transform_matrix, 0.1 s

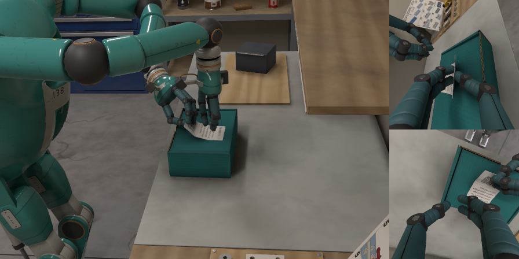R 576 -130 950, 0 0 -100, -37 93 0, 13, tips 0 -15 145, 12 14 147, -12 15 147. L 503 -50 908, 59 -64 -49, -65 -2 -76, 0, tips 0 7 144, 12 -6 146, -12 -6 146. Base. Camera 729 -1319 1602, -14 86 -49, 99 13 -6
right matrix: -0.928 -0.372 -0.004 0.576 -0.372 0.928 -0.003 -0.130 0.005 -0.001 -1.000 0.950; gripper: 0.013; thumb: 0.000 -0.015 0.145; index: 0.012 0.014 0.147; middle: -0.012 0.015 0.147
left matrix: -0.478 -0.653 0.587 0.503 -0.766 -0.018 -0.643 -0.050 0.431 -0.757 -0.491 0.908; gripper: 0.000; thumb: 0.000 0.007 0.144; index: 0.012 -0.006 0.146; middle: -0.012 -0.006 0.146
base: 0.000 0.000 0.000

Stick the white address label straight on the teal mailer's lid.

right thumb: 0.000 -0.016 0.146; index: 0.012 0.014 0.146
left matrix: -0.478 -0.654 0.586 0.503 -0.765 -0.018 -0.644 -0.049 0.432 -0.756 -0.492 0.907; thumb: 0.000 -0.001 0.140; index: 0.012 0.002 0.143; middle: -0.012 0.001 0.142
